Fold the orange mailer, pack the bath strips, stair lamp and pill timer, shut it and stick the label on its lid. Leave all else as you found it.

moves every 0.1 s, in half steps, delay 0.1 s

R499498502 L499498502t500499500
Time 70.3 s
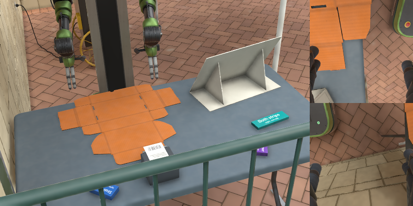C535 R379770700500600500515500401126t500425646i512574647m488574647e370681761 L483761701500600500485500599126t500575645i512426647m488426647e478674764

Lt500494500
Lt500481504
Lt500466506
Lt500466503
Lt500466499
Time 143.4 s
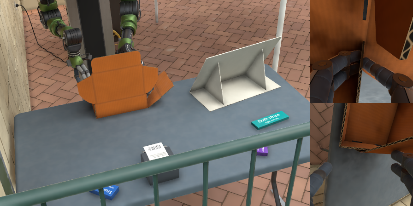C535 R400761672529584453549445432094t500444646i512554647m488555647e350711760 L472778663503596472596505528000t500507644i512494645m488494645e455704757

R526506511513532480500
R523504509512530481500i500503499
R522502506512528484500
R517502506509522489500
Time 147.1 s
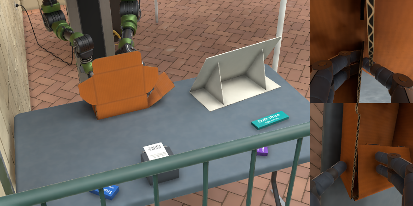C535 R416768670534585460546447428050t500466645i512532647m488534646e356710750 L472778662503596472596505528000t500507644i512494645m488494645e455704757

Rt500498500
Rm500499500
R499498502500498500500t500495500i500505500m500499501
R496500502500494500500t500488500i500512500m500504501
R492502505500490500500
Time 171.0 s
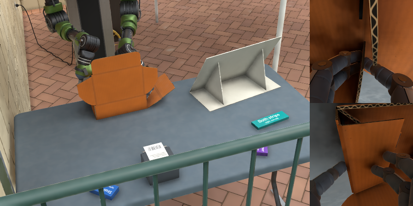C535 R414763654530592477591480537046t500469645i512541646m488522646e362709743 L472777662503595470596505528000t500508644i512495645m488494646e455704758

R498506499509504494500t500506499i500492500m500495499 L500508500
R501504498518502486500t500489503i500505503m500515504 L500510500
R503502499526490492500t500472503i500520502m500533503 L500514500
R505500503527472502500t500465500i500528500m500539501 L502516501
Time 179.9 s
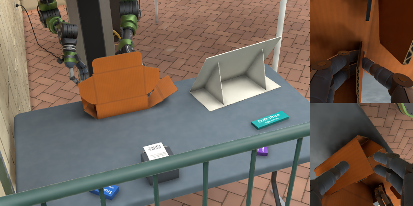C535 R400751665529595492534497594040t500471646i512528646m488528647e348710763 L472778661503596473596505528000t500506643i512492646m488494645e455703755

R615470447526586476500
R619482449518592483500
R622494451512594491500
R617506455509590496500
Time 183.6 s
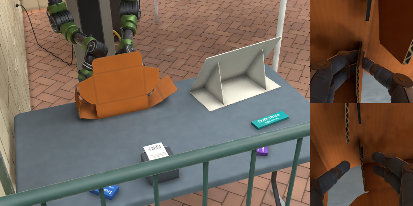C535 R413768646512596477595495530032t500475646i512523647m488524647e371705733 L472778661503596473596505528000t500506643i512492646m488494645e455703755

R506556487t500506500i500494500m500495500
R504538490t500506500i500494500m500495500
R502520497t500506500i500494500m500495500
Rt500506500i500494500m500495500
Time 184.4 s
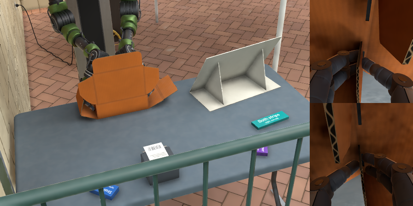C535 R414776644513596477595495530004t500490646i512509647m488512647e373703730 L472778661503596473596505528000t500506643i512492646m488494645e455703755

Rt500501500m500494500
Rt500500499i500499499m500494500
Rt500509496i500493497m500496498
Rt500521489i500484492m500488493
Rt500530481i500476487m500480488
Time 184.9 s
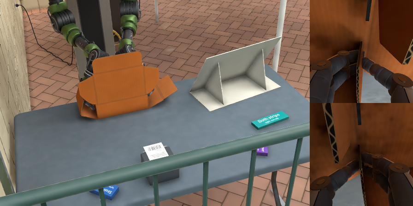C535 R414777644512596477595495530000t500492646i512507647m488507647e373703730 L472778661503596473596505528000t500506643i512492646m488494645e455703755

Rt500531480i500474486m500478488
Rm500478488
Rt500529481i500474486
hold
R500500500 Lt500486493i500512495m500512495
R500504500 Lt500499500i500501500m500501500
R500508500 Lt500501500i500499500m500499500
R499510502 L499514506t500503500i500498500m500498500
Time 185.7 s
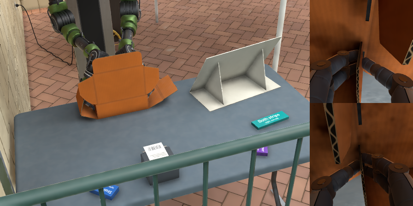C535 R414777644513596477595495530000t500493645i512506647m488507646e373703730 L472778661503596474596505528000t500508644i512491647m488493646e455703755

R499512502 Lt500503500i500497500m500497500
Lt500509501i500492500m500491500
L500484504t500518501i500484500m500482500
L500458512t500525501i500478500m500476500
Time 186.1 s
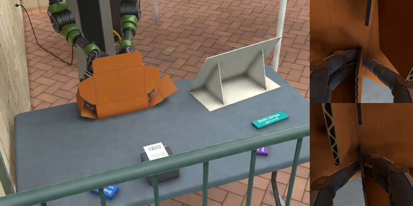C535 R414777644513596476595495530000t500493645i512506647m488507646e373703729 L472780662502597475596505528012t500514644i512485647m488487646e455703754

L498434518t500519501i500482500m500481501
L499420521
L519426530498496499500m500495500
L554442545495486497500
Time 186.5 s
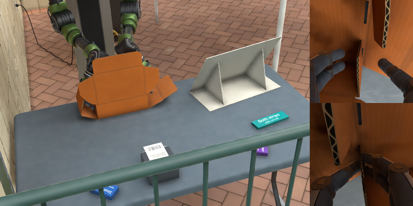C535 R414777644513596476595495530000t500493645i512506647m488507646e373703729 L472769665502597475596505528053t500536646i512465647m488466647e455705759

L590460560493476496500
L605468570490470496500
L611472576492466502500
L611474578493462507500
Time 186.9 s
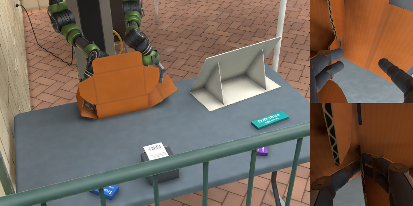C535 R414777644513596476595495530000t500493645i512506647m488507646e373703729 L486762674507595471591505540055t500536646i512464647m488464647e458708768

L610482580495460516500
Rt500528482i500474485m500478487 L609494582498460522500
L609510582500462526500
L609522582501464529500
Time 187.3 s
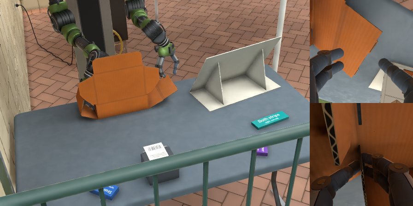C535 R414777644513596476595495530000t500493645i512506647m488507646e373703729 L505759688505595470579515559055t500536646i512464647m488464647e461709775

L588524566501472524500
L554516543
L522530518
L506566506
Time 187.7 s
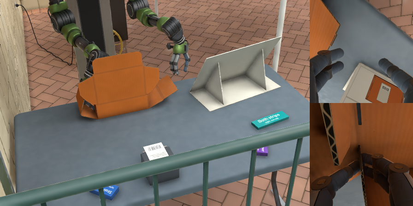C535 R415777644513596476595495530000t500493645i512506647m488507646e373703729 L519763698496595470567524570055t500537646i512464647m488464647e465709776

L499580502
L499558502
L498526499
hold
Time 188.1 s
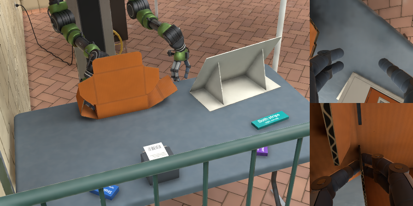C535 R414777644513596476595495530000t500493645i512506647m488507646e373703729 L519774698497596471567524570055t500537646i512464647m488464647e465709776

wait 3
L499500502
hold
L497500501
hold
hold
L503508502t500509500i500492500m500492500
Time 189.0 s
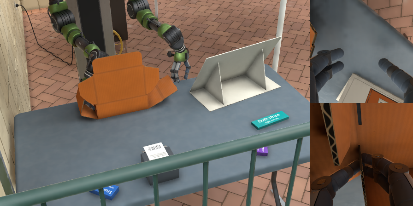C535 R414777644513596476595495530000t500493645i512506647m488507646e373703729 L519774698497596471567524571055t500537646i512464647m488464647e465709776

L504514505t500517500i500483500m500483500
L493514500t500518500i500482500m500482500
L477502495499498502500
L462476493493492503500
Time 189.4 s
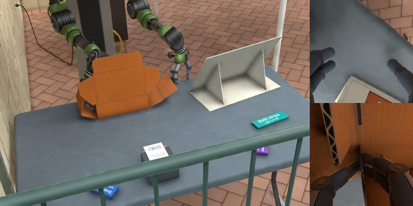C535 R414777644513596476595495530000t500493645i512506647m488507646e373703729 L519776698497596471567524571088t500553646i512448647m488448647e465709776

L453450492488486504500
L445436494483482504500
Rt500528483i500474485m500478488 L436436493481478505500i500499500m500499500
L427442492480474506500
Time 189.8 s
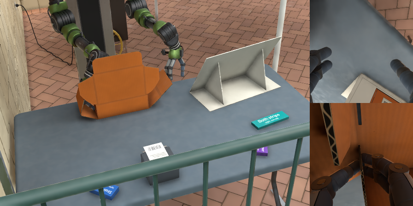C535 R414777644513596476595495530000t500493645i512506647m488507646e373703729 L511768697498593464560530574094t500556646i512445647m488445647e462710780

L419452490479472511500
L410468486482470514500
L400482483485470517500
L393490483488466519500i500499500
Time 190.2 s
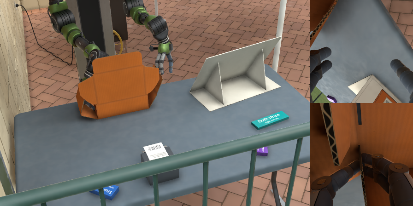C535 R414777644513596476595495530000t500493645i512506647m488507646e373703729 L497761695499588453545542579094t500556646i512445647m488445647e458710786

L390492484488464519500
L392496485490464520500
L396502485492464521500
L411510487494466522500
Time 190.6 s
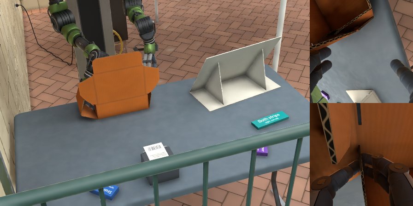C535 R414777644513596476595495530000t500493645i512506647m488507646e373703729 L479760692501585448523551583094t500556646i512445647m488445647e456711790

L428516491495466523500i500499499
L448516493496466521500
R498512503 L459512494498466522500i500497499
L468508494500466523500i500496500
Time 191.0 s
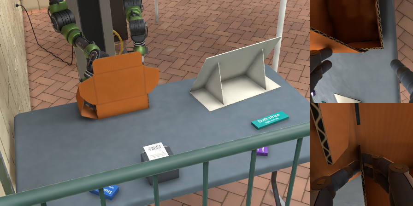C535 R415777644513596476595495530000t500493645i512506647m488507646e373703729 L468762690502584445499555584093t500556646i512447646m488445647e456711791

L473506495500468523500i500496500
L475504494499472521500i500497500
L480502495498476518500
L487502494500484512500i500499501
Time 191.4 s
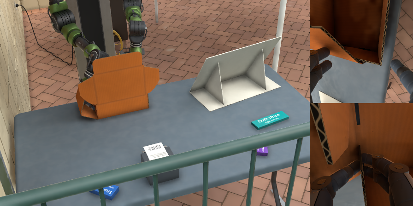C535 R415777644513596476595495530000t500493645i512506647m488507646e373703729 L463763690502583445476554581095t500556646i512443646m488445647e456711791

hold
Li500501501
Rt500527484i500473484 L499500497i500503501
hold
Li500504501
L501500491t500492500i500509501m500508500
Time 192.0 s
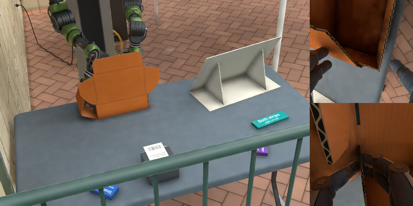C535 R415777644513596476595495530000t500493645i512506647m488507646e373703729 L462763689501583445469553579096t500556646i512441646m488445647e456711792

L504498479501500498500t500489500i500513500m500512500
L507496466t500489500m500512500
L510496461t500489500i500513500m500512500
L510498461t500501500i500513501m500505500
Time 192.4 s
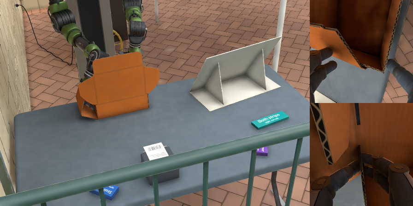C535 R415777644513596476595495530000t500493645i512506647m488507646e373703729 L463762687502583444468553579078t500547646i512449646m488455647e456711789

L509498466i500512501m500505500
L506498475t500494499i500504500m500504499
L502500485501504498500t500477497i500511499m500513498
L497502493502506497500t500482498i500505500m500508499
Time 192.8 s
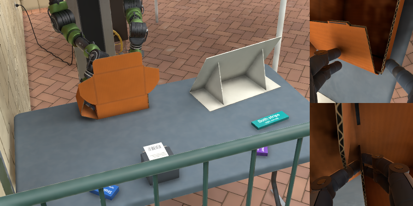C535 R415777644513596476595495530000t500493645i512506647m488507646e373703729 L464761682502583445468553579069t500547646i512460646m488462646e457710784

L490502496500508496500t500489499
L482504498501512494500t500497500i500505500m500500501
L476506497501514494500t500496500i500507500m500502501
L474512496503518495500
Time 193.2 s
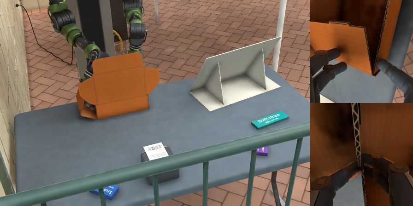C535 R415777644513596476595495530000t500493645i512506647m488507646e373703729 L463762681502584445472553580052t500534645i512460646m488470646e457710783

L477518495503520495500t500496500i500508500
L480522495503524495500t500496500i500508500m500503500
L484524495504526493500
L488524497503526492500t500499500i500502500m500504500
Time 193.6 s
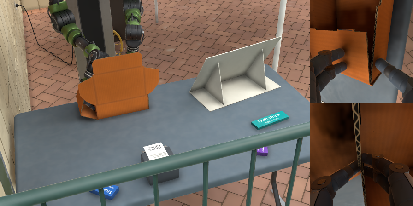C535 R415777644513596476595495530000t500493645i512506647m488507646e373703729 L459764681498584446482553583045t500530645i512466647m488469646e457710782

L492526497501526491500i500499500m500503500
L497524498501520494500t500501501
Li500498500m500503500
L503510499501506498500t500501501m500503500
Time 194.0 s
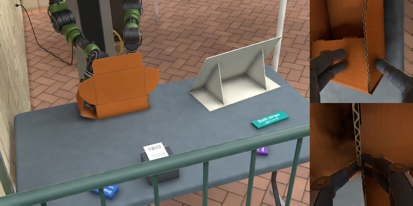C535 R415777644513596476595495530000t500493645i512506647m488507646e373703729 L457767681495585447495553585046t500530645i512468647m488468647e456710781

Lt500501500
Li500499500m500502500
hold
Lt500501500i500499500
L503508502501504498500t500504500i500496500m500498500
L506512506501508498500t500511500i500490500m500490500
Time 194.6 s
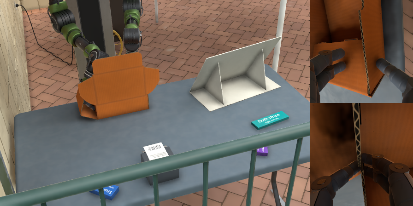C535 R415777644513596476595495530000t500493645i512506647m488507646e373703729 L457768681494585447498553585048t500532645i512466647m488468646e456710781

L506514509500512496500t500515500i500487500m500485500
L506512509501512494500t500512500m500487500
L509508508501514491500t500507500m500491500
L510506506501518487500m500494500
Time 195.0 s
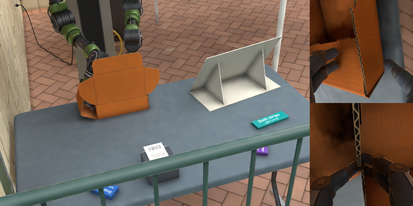C535 R415777644513596476595495530000t500493645i512506647m488507646e373703729 L458769682493585447503553585075t500546645i512454647m488454646e456710782

L513504506499522483500
L514504504498526480500m500499500
L517502503500532477500
L520502503501536472500m500502501
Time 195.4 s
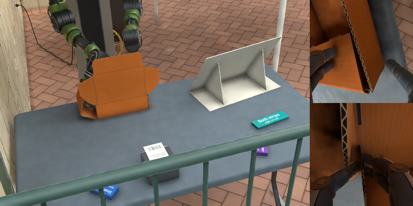C535 R415777644513596476595495530000t500493645i512506647m488507646e373703729 L459770683494585448518552583082t500549646i512452647m488448646e456710783

L521500501502540471500
L520498498502540471500m500503501
L522494495505542473500i500503500m500504500
L521492489509542475500m500504500
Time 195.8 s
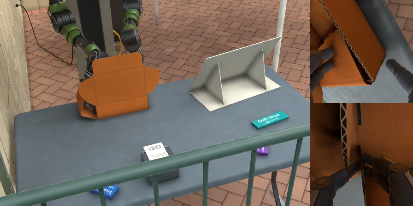C535 R415777644513596476595495530000t500493645i512506647m488507646e373703729 L463770683497586449544547577083t500549646i512449646m488449647e456710784

L522492483510544476500i500505500m500504500
Rt500527485i500472483 L521490478512544477500m500504500
L522490476512544477500i500506501
L521490470512544477500
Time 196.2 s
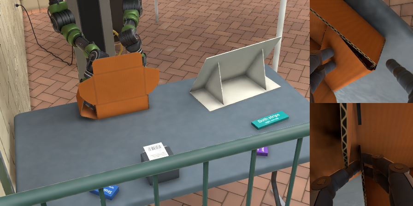C535 R415777644513596476595495530000t500493645i512506646m488507646e373703729 L466769680496589454568536564081t500549646i512450646m488452647e456710781

L519490469512544477500i500506501m500499500
L517490468514544478500
L517490468513544480500i500506500
L516492470512542481500
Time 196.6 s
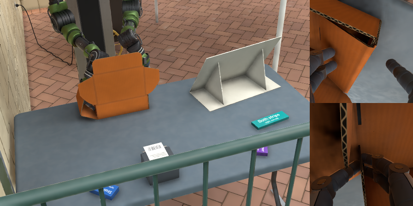C535 R415777644513596476595495530000t500493645i512506646m488507646e373703729 L470767675497592462586522546080t500549646i512451647m488453647e456709775

L511494479508530486500
Li500506500
hold
hold
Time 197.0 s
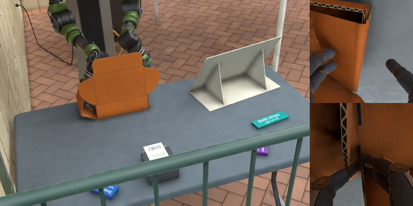C535 R415777644513596476595495530000t500493645i512506646m488507646e373703729 L472766672497595468595513529080t500549646i512451647m488453647e456708771

hold
L496504500498504499500t500496500i500507500m500504500
L491506499499508497500t500495500i500506500m500505500
L488506500499508497500t500495500m500505500
L490506501t500495500i500500501m500505500
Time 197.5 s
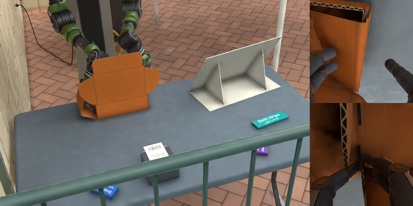C535 R415777644513596476595495530000t500493645i512506646m488507646e373703729 L471766671497594467596512527075t500546646i512454646m488455647e456708771

L490506501t500495500i500499500m500505500
L491506499t500495500i500499500m500505500
L491506499t500495500m500505500
L492508497t500495500m500505500
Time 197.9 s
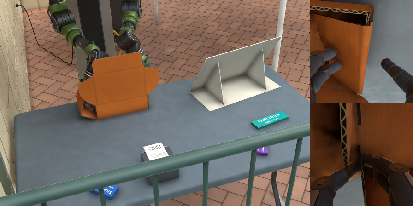C535 R415777644513596476595495530000t500493645i512506646m488507646e373703729 L469767671497595467596512525066t500540646i512453646m488461647e456708771

L492514497t500495500m500505500
L491522499t500495500m500499500
L491526499t500495500m500499500
L492528502499500497500t500495500
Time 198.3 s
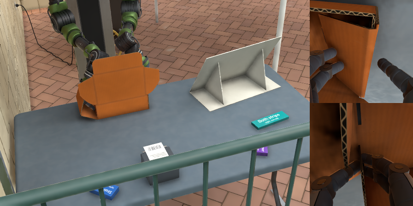C535 R415777644513596476595495530000t500493645i512506646m488507646e373703729 L468769671497594467596512524058t500534646i512453646m488464646e455708771

L495528504498500496500t500495500
L500530507496500495500t500495500
L505528508t500495500m500500501
L506524506497500498500t500495500
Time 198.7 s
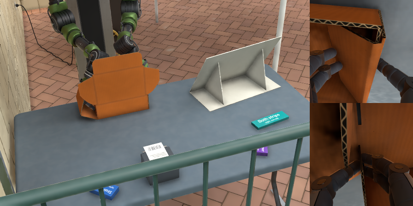C535 R415777644513596476595495530000t500493645i512506646m488507646e373703729 L467773671498594466596510524053t500528646i512453646m488462646e455708771

L504524505489500495500t500495500
L501526506483500494500t500495500m500501500
L501526506484500495500t500495500m500501500
L504522505t500499499i500501500
